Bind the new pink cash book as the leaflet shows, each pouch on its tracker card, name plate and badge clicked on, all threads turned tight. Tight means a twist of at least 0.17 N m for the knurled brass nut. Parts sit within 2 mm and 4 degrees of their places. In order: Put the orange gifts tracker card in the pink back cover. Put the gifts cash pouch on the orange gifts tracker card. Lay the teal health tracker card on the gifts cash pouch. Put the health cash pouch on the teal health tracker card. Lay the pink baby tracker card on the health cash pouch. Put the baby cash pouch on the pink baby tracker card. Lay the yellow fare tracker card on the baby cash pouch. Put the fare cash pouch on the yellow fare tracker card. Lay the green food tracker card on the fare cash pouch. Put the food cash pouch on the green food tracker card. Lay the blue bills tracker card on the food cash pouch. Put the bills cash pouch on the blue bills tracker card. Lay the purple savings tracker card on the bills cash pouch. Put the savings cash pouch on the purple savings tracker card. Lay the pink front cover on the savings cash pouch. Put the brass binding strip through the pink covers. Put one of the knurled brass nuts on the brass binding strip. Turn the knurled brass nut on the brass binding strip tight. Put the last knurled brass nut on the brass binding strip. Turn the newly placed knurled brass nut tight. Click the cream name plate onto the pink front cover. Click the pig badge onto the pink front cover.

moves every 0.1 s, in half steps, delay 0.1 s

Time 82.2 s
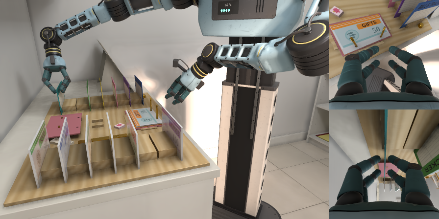C520 R389561477514589457596499529015t519485631i519516631m481515631r481485632e452483509 L505566459438572533521475594019t519518631i519482631m481482631r481518631e579516377

Rt500505500m500496500r500506499
Rt500505500i500494500m500495500r500506500
Rt500505500i500494500m500494500r500506500
Rt500505500i500494500r500505500
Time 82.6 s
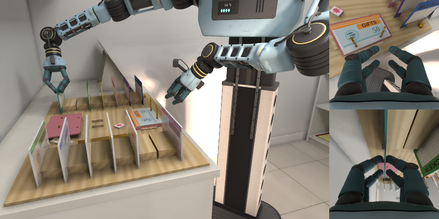C520 R389561477514589457596499529003t519491631i519510631m481511631r481491631e452483509 L504566459438572533521475594019t519518631i519482631m481482631r481518631e579516377

Ri500499499m500495500r500501499
R504498500t500513493i500477487m500479488r500522487
R504492500t500526481i500460467m500462469r500540467
R506480500t500534471i500452449m500454450r500547449
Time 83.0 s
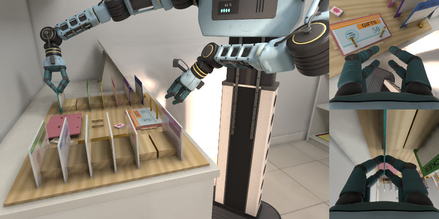C520 R389561477514589457596499529000t519495631i519507631m481507631r481494631e452483509 L504566459438572533521475594019t519518631i519482631m481482631r481518631e579516377

R506454500i500453450m500455452
R506424500t500532473i500454451r500546450
R507396498501500498500
R514376497500500494500t500532474
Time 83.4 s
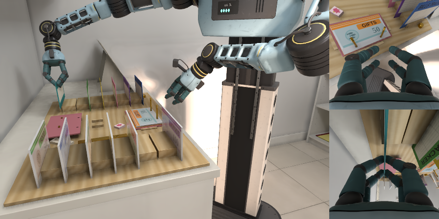C520 R389551477514589457596499529000t519496629i519506631m481506631r481495631e454478514 L504566459438572533521475594019t519518631i519482631m481482631r481518631e579516377

R530370488503500486500
R552378477507500477500
R572402468510500468500
R586434460511500459500
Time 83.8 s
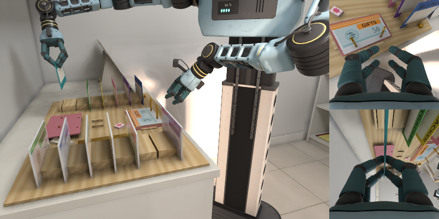C520 R396531474523589460595488528000t519496629i519506631m481506631r481495631e456473519 L505566459438572533521475594019t519518631i519482631m481482631r481518631e579516377

R594468456513500454500
R596494455514500452500
R599514454514498452500
R599526452512498451500
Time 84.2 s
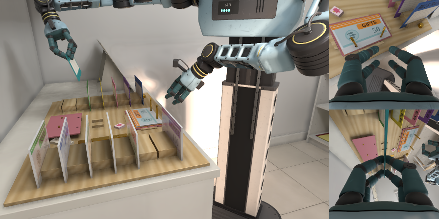C520 R412528466545583467589462526000t519496629i519506631m481506631r481495631e456473518 L504566459438572533521475594019t519518631i519482631m481482631r481518631e579516377

R601534453512500451500
R601538453512500451500
R601540455514500452500
R599542454514500452500
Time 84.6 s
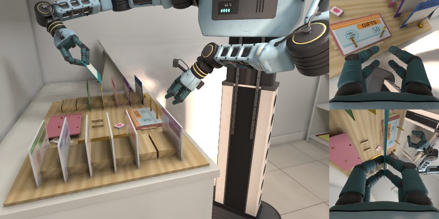C520 R428533459566570473575438522000t519496629i519506631m481506631r481495631e454476515 L505566459438572533521475594019t519518631i519482631m481482631r481518631e579516377

R601542455514500452500
R599542452514500452500
R601540455514500452500
R601540455513500454500
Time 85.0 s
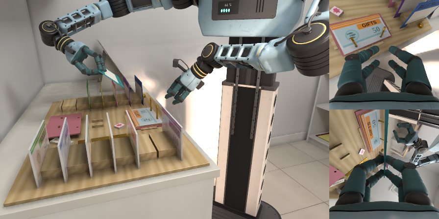C520 R444540451583551478555418516000t519496629i519506631m481506631r481495631e452482510 L504566459438572533521475594019t519518631i519482631m481482631r481518631e579516377

R600540457513500454500
R598542456513500454500e497548458
R593548458512500457500e497552452
R580556464512500464500t500531475m500456451
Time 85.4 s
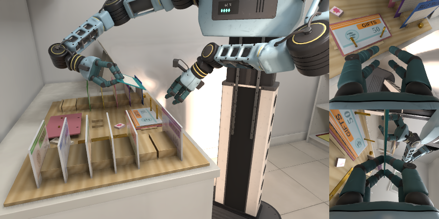C520 R461547444594529481531405510000t519496629i519506631m481506631r481495631e451490503 L505566459438572533521475594019t519518631i519482631m481482631r481518631e579516377

R562562472509500471500
R543566482507502481500
R528562489504502489500
R517554496
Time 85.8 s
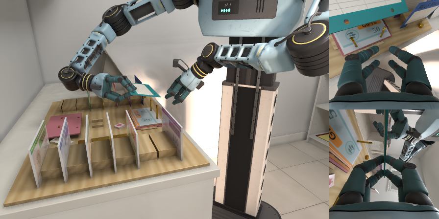C520 R469558440597516482517402505000t519496629i519506631m481506631r481495631e452499495 L504566459438572533521475594019t519518631i519482631m481482631r481518631e579516377

R509538499
hold
hold
hold
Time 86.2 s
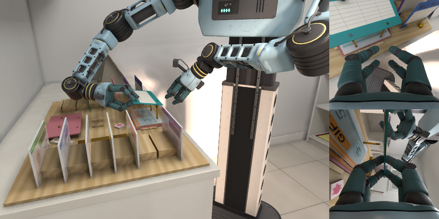C520 R470563440597516482517402505000t519496629i519506631m481506631r481495631e453502493 L505566459438572533521475594019t519518631i519482631m481482631r481518631e579516377

hold
R502500501
R501502498498500499500
R501506498
R501508496497500497500
R501510498
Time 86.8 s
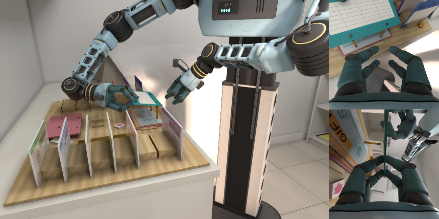C520 R469563439597515482516402505000t519496629i519506631m481506631r481495631e454504492 L505566459438572533521475594019t519518631i519482631m481482631r481518631e579516377

R501512498
R503512499
R502512501499500502500
R504512501498500506500
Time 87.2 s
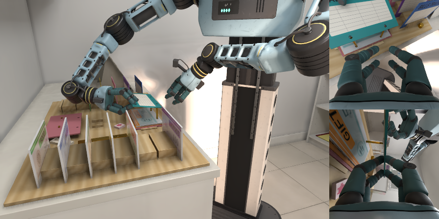C520 R469565439597514481515401506000t519496629i519506631m481506631r481495631e455506490 L504566459438572533521475594019t519518631i519482631m481482631r481518631e579516377

R504512501496500509500
R504510501496500511500
R504510501495500513500
R506510502497500514500
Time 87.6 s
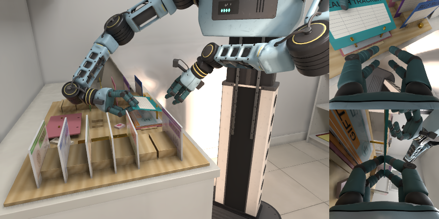C520 R469568439597517481519402508000t519496629i519506631m481506630r481495631e455505490 L505566459438572533521475594019t519518631i519482631m481482631r481518631e579516377

R504512501497500514500
R504510501497500514500
R504510500496500511500
R504510501495500513500
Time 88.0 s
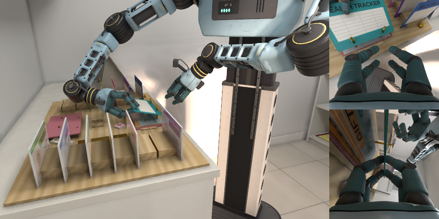C520 R470570439595525481527404510000t519496629i519506631m481506630r481495631e454504492 L505566459438572533521475594019t519518631i519482631m481482631r481518631e579516377

R504510501498500512500
R504510501498500512500
hold
Rt500531476m500456450
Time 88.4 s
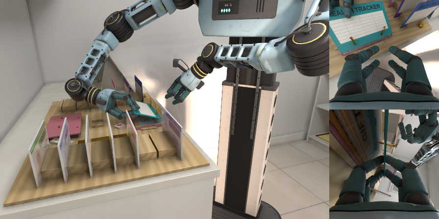C520 R470572439593530480533406512000t519496629i519506631m481506630r481495631e454503493 L505566459438571533521475594019t519518631i519482631m481482631r481518631e579516377

R502500501
hold
hold
R504498501496500509500t500517490i500470480m500471480r500529480
R504498501495500518500t500501500i500501500m500499500r500499500
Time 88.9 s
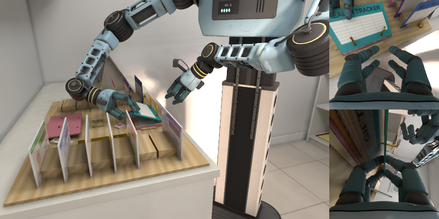C520 R470572439593531480534407512000t519496629i519506631m481506630r481495631e454503494 L505566459438572533521475594019t519518631i519482631m481482631r481518631e579516377

R506498502493500529500t500498500i500502500m500502500r500498500
R504498500492500538500t500496500i500504500m500504500r500496500
R491498496491500541500t500492499i500507499m500508499r500492499
R476498491489500539500t500491500i500507499m500508499r500492499
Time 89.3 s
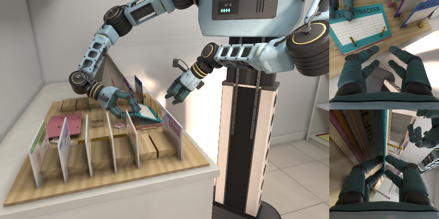C520 R470573439585548478552416516004t519491630i519511631m481510631r481490631e452496501 L504566459438571533521475594019t519518631i519482631m481482631r481518631e579516377

R464492482491500535500t500494501i500505500m500506500
R459482472492500531500i500502500r500497500
R467458453494498532500r500500501
R475434437494498532500
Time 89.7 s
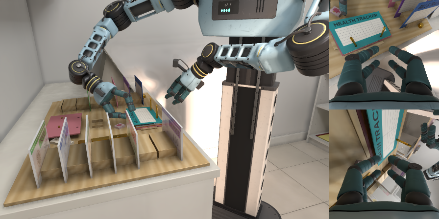C520 R463571435574563476567428520015t519485631i519516631m481515631r481484631e452491503 L504566459438572533521475594019t519518631i519482631m481482631r481518631e579516377

R483414421495498535500
R484402413495498535500
R484400406497498537500
R482402401497498537500
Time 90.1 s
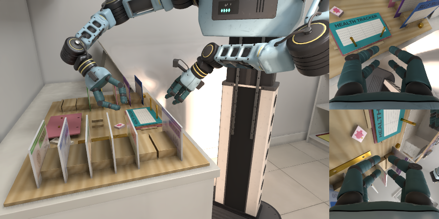C520 R459556421561576475579444523015t519485631i519516631m481516631r481485631e450487501 L505566459438571533521475594019t519518631i519482631m481482631r481518631e579516377

R482412395495496541500
R480426390494496543500e486490430
R482446384494496545500
R481466381496498545500
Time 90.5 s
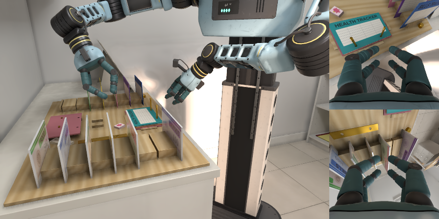C520 R456545405544586475589462525015t519485631i519516631m481516631r481485631e448486494 L504566459438572533521475594019t519518631i519482631m481482631r481518631e579516377

R481486381495498547500
R480502383495498547500
R483522399495496541500
R488538418496498533500
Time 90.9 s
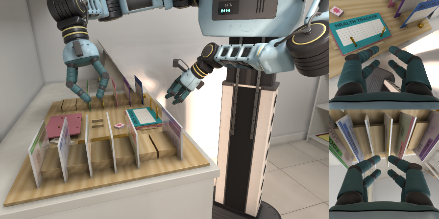C520 R451543383519595473595489528015t519485631i519516631m481516631r481485631e448486474 L505566459438571533521475594019t519518631i519482631m481482631r481518631e579516377

R493554446495498524500
R496564466496500516500
R499570487
R501572496
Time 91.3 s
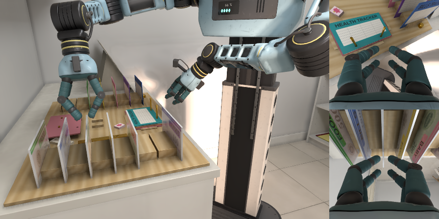C520 R449553375509596472596500529015t519485631i519516631m481516631r481485631e451489467 L505566459438572533521475594019t519518631i519482631m481482631r481518631e579516377

R504562501
R504550501
R504528501
hold
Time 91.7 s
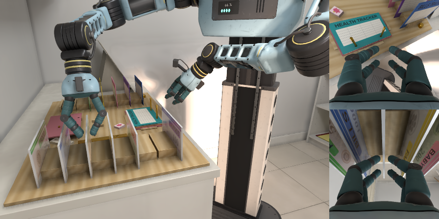C520 R449561375509596472596500529015t519485631i519516631m481516631r481485631e452492466 L504566459438572533521475594019t519518631i519482631m481482631r481518631e579516377

hold
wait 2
Rt500504500i500496500m500496500r500506499
hold
Rt500504500i500496500r500506500
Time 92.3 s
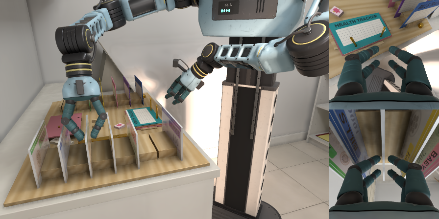C520 R449562375508596472596500529012t519487631i519514631m481514631r481487631e452493465 L504566459438572533521475594019t519518631i519482631m481482631r481518631e579516377

Rt500504500i500496500m500496500r500504500
Rt500504500i500496500m500496500r500504500
Rt500504500i500496500m500496500r500505500
Rt500504500i500496500m500496500r500502500
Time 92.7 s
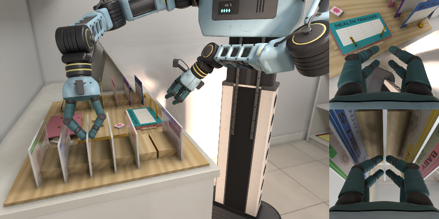C520 R449562375508596472596500529002t519492631i519510631m481510631r481492631e452493465 L505566459438572533521475594019t519518631i519482631m481482631r481518631e579516377

Rt500506497i500490496m500490496r500510495
R502500501t500520488i500470480m500469480r500531479
Rt500531476i500456459m500456459r500544458
Rt500533473i500454453m500454453r500545452
hold
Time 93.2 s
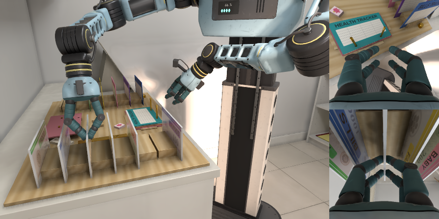C520 R449563375508596472596500529000t519495629i519508630m481508630r481495630e452493465 L504566459438572533521475594019t519518631i519482631m481482631r481518631e579516377

R504492501t500531475
R502480501
R502454501
R502424501502500501500
R504396506503500499500
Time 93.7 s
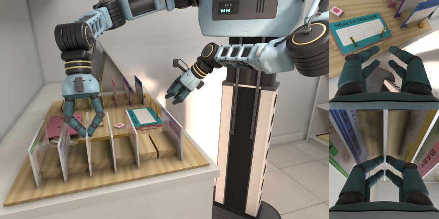C520 R449558375508595472596500529000t519495629i519508630m481508630r481495630e451491466 L504566459438572533521475594019t519518631i519482631m481482631r481518631e579516377

R506376513502500494500
R511374528506500485500
R516386549508498473500
R520414565512498462500
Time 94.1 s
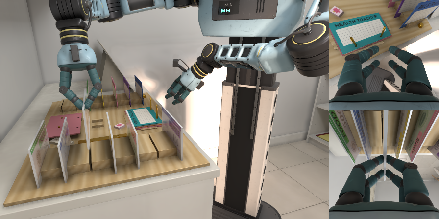C520 R450542377511596473596497528000t519495629i519508630m481508630r481495630e449486469 L505566459438571533521475594019t519518631i519482631m481482631r481518631e579516377

R523448575515498456500
R523478579516500453500
R524502582514500452500
R524518582514500452500
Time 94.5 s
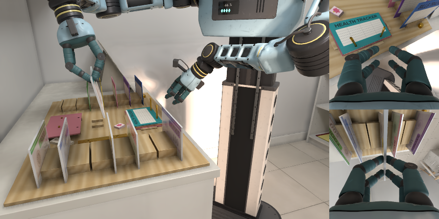C520 R454531390535592480592471527000t519495629i519508630m481508630r481495630e447484478 L504566459438572533521475594019t519518631i519482631m481482631r481518631e579516377

R524530582514498452500
R524538582516498453500
R524542582516500453500
R524544582516500453500e504514534
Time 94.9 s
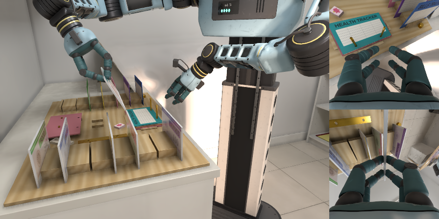C520 R458535404559580487580445524000t519495629i519508630m481508630r481495630e448487485 L505566459438572533521475594019t519518631i519482631m481482631r481518631e579516377

R526546583514500452500
R526546583514500452500
R524546582514500452500
R525546580515500454500
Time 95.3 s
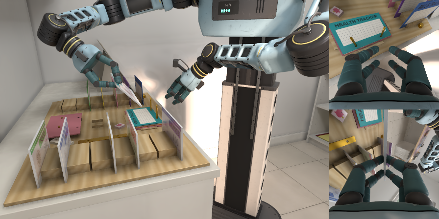C520 R462542416576564492564426519000t519495629i519508630m481508630r481495630e448489489 L505566459438572533521475594019t519518631i519482631m481482631r481518631e579516377

R525546580515498454500
R527546581515498454500
R526546583513500454500t500530476i500455452m500455452r500544453
R525548576513500456500
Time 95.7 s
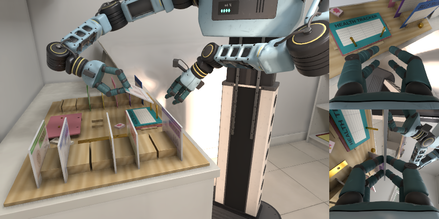C520 R466549429591542497542410513000t519495629i519508630m481508630r481495630e450494492 L505566459438572533521475594019t519518631i519482631m481482631r481518631e579516377

R523556569512500462500
R518558549509498471500
R512552530
R508536514
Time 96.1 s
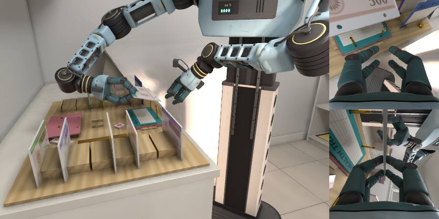C520 R469559442598518499519402506000t519495629i519507630m481507630r481495630e453503490 L504566459438572533521475594019t519518631i519482631m481482631r481518631e579516377

R506520507503500499500
hold
hold
hold
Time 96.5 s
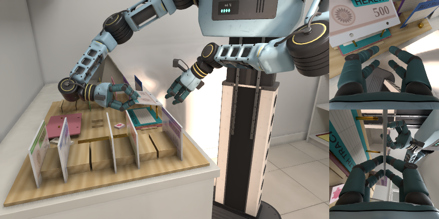C520 R470563443599517499517402505000t519495629i519507630m481507630r481495630e454504488 L505566459438572533521475594019t519518631i519482631m481482631r481518631e579516377

hold
R503502499500500500500
R501504496499502497500
R501508496500502496500
R500510496502502494500
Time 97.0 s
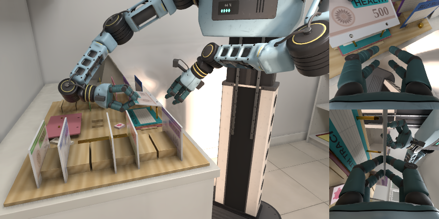C520 R470563442599516499516401505000t519495629i519507630m481507630r481495630e454506487 L505566459438572533521475594019t519518631i519482631m481482631r481518631e579516377

R501512498501502496500
R503512499
R503510499
R503510499499500502500
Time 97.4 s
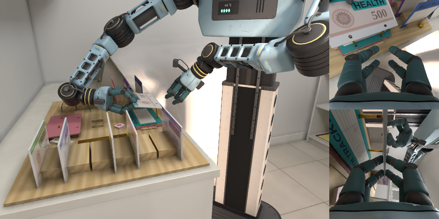C520 R469565442599514498514401504000t519495629i519507630m481507630r481495630e455507485 L504566459438572533521475594019t519518631i519482631m481482631r481518631e579516377

R504510501499500504500t500530477
R504512501499500508500
R504512501498500510500
R504512501498500510500
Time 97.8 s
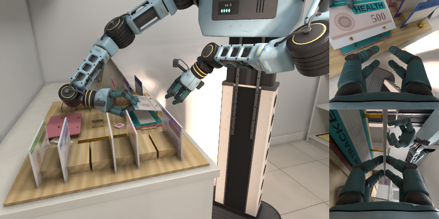C520 R469568442599516498516401505000t519495629i519507630m481507630r481495630e456508484 L505566459438572533521475594019t519518631i519482631m481482631r481518631e579516377

R504510501496500509500
R504510501496500509500
R504510501496500509500
R504510501496500509500
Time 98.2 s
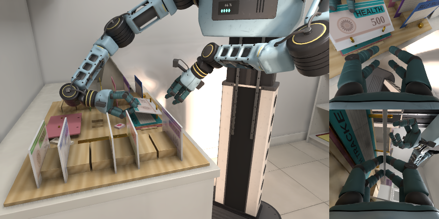C520 R470570442598521497521402506000t519495629i519507630m481507630r481495630e455508485 L505566459438571533521475594019t519518631i519482631m481482631r481518631e579516377

R502510501498500510500
R502510501499500508500
hold
R502502501499500504500
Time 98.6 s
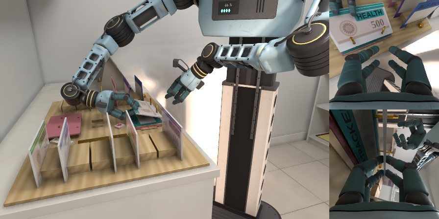C520 R470572442597526497526404507000t519495629i519507630m481507630r481495630e455507487 L505566459438571533521475594019t519518631i519482631m481482631r481518631e579516377

hold
hold
hold
R503498499497500507500t500524485i500461467m500461467r500538467
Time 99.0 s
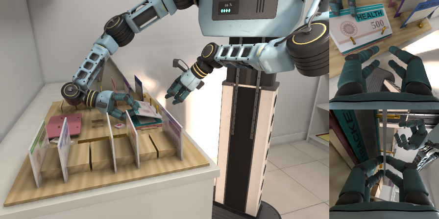C520 R470572442596527497527404508000t519495629i519507630m481507630r481495630e455507487 L505566459438572533521475594019t519518631i519482631m481482631r481518631e579516377

R504498500495498518500t500509496i500484492m500484492r500515492
R506500500491498529500t500499500i500501500m500501500r500499500
R506500502489498539500t500497500i500503500m500503500r500497500
R506500502487498544500t500495500i500505500m500505500r500496500
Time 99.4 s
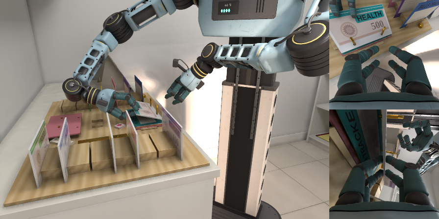C520 R470573442593536497536407511000t519493630i519509631m481509630r481492631e454504490 L504566459438572533521475594019t519518631i519482631m481482631r481518631e579516377

R500498500487498546500t500493500i500506500m500507500r500493500
R482496495485498544500t500493501i500506501r500492500
R465490495487500540500t500496501i500503501m500503501r500495500
R462468511487502534500i500501500r500498500
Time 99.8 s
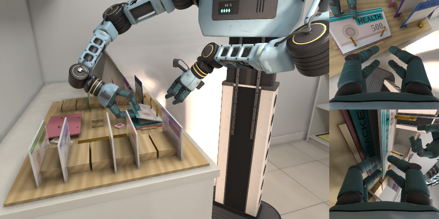C520 R468573442581558494558421518014t519485630i519515631m481515630r481485631e452496499 L505566459438571533521475594019t519518631i519482631m481482631r481518631e579516377

R466442532487502529500
R470414555487502529500
R474396569484502530500
R475386576484502530500
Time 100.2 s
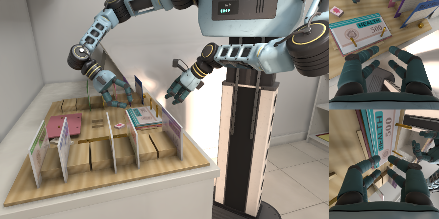C520 R461561449567573487574437523014t519485631i519515631m481515631r481484631e454480514 L504566459438571533521475594019t519518631i519482631m481482631r481518631e579516377

R474384580484502530500
R472388584484502530500e577396591
R470396589482502532500
R467416597480502535500
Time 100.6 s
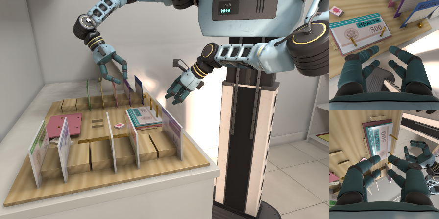C520 R456543462552583478585454527014t519485631i519515631m481515631r481484631e466462530 L505566459438571533521475594019t519518631i519482631m481482631r481518631e579516377

R465440604478504536500
R463466608477504538500
R463490608479504539500e603474554
R466514600481504538500
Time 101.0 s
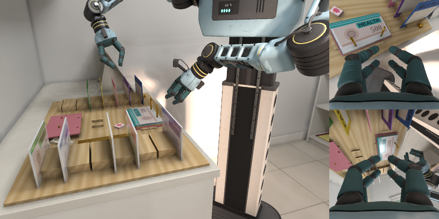C520 R450536477535588467592475529014t519485631i519515631m481515631r481484631e480453538 L505566459438571533521475594019t519518631i519482631m481482631r481518631e579516377

R471534587483502534500
R479550567488502525500
R485558546491502518500
R492564527496502511500
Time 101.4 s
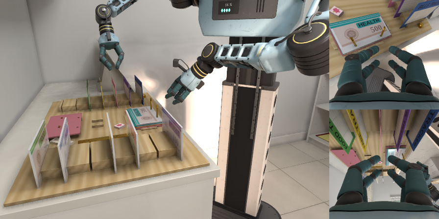C520 R444542491518589458595495529014t519485631i519515631m481515631r481484631e492453545 L505566459438571533521475594019t519518631i519482631m481482631r481518631e579516377

R497568514
R500570506
R501570503
R502560501
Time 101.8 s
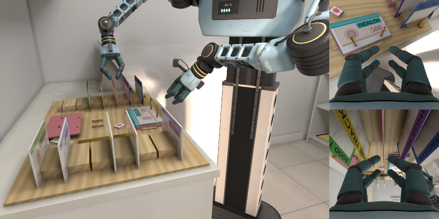C520 R443553493515589457596498529014t519485631i519515631m481515631r481484631e490457545 L505566459438572533521475594019t519518631i519482631m481482631r481518631e579516377

R502546501e480526497
R502528501
hold
hold
